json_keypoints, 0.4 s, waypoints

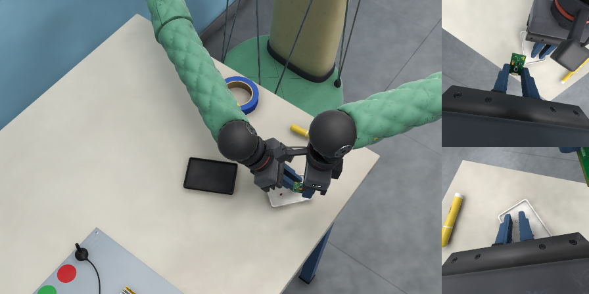R 642 501 23, -38 56 -73, 83 56 0, 14. L 686 555 131, 5 -7 -100, -86 -51 0, 24. Camera 1280 828 1261, -41 -36 -84, -67 75 0
{"right": {"points": [688.0, 433.3, 111.0, 628.0, 491.5, 23.2, 656.3, 510.6, 23.2]}, "left": {"points": [680.4, 564.1, 250.5, 667.0, 544.1, 131.0, 704.7, 566.3, 131.0]}}

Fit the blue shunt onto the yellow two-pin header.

{"right": {"points": [688.6, 433.1, 109.2, 634.4, 495.2, 21.3, 651.1, 506.4, 21.3]}, "left": {"points": [680.5, 564.0, 250.5, 677.3, 550.0, 131.0, 694.6, 560.1, 131.0]}}
